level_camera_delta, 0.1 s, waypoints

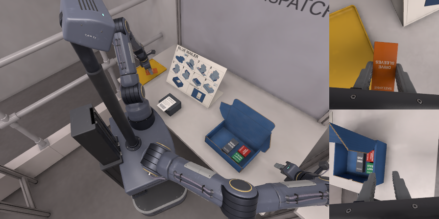R 439 832 254, -8 81 57, 68 47 -57, 30. L -194 926 1071, 25 97 6, 24 0 -97, 39. Base. Camera 1831, -7 80 59, 100 9 0

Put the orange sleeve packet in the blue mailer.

R500500500501501501500 L572491441500497500490 B500501500
